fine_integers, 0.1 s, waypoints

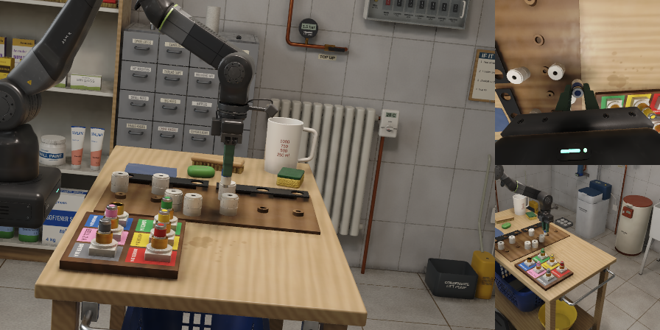R 583 -155 981, 1 0 -100, 1 -100 0, 22. Base. Camera 502 -1957 1447, 7 97 -24, 99 -4 10
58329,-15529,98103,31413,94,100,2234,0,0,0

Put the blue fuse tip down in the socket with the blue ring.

53466,-17985,98156,31381,229,18,18,-34,-6,-1
